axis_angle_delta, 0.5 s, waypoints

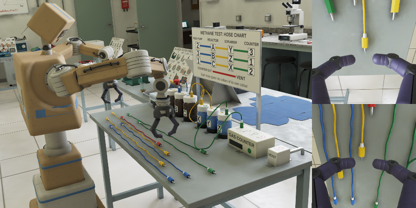R 413 -331 77, 0 0 -100, 100 0 0, 26, tips 0 -22 130, 0 21 130. L 410 356 76, 0 0 -100, -100 -1 0, 26, tips 0 22 130, 0 -21 131. Base. Camera -196 -1571 629, 40 87 -28, 90 -44 -7

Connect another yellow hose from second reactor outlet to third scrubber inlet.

right position: -0.6 -0.6 -7.4; gripper: 2.6; index: 0.0 0.0 0.0
left position: -0.5 -0.7 -7.4; rotation: -0.01 0.09 -1.00 1.0; gripper: 2.6; thumb: 0.0 0.0 0.0; index: 0.0 0.0 0.0
base: 0.0 0.0 0.0
